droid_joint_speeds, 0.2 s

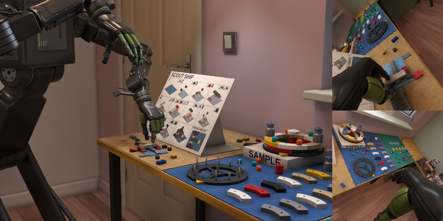R joints 75 43 -57 117 -125 99 -120, 494 -165 346, 0 0 -100, 100 0 0, 96, tips 15 -12 123, 21 106 124, 4 106 125, -13 107 122, -28 104 102. L joints 55 46 -93 109 24 -47 57, 435 122 42, 1 0 -100, -88 48 0, 11, tips 15 -29 124, 15 -67 127, 6 -44 75, -10 -40 66, -21 -39 59. Torso joints 468. Base. Camera 1139 -1252 416, -41 89 -17, 91 42 -1

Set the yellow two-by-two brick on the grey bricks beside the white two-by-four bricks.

[0.00, 0.00, 0.00, 0.00, 0.00, 0.00, 0.00, 0.00, 0.000, 0.000, 0.000, 0.000, 0.000, 0.000, 0.000, 0.000, 0.000, 0.000, 0.000, 0.000, 0.000, 0.000, 0.000, 0.01, 0.01, 0.01, 0.02, 0.01, -0.01, -0.01, 0.90, 0.000, 0.000, 0.000, 0.001, 0.009, -0.003, 0.000, 0.000, 0.000, 0.000, 0.000, 0.000, 0.000, 0.000, 0.000, 0.000, 0.000, 0.000, 0.00]
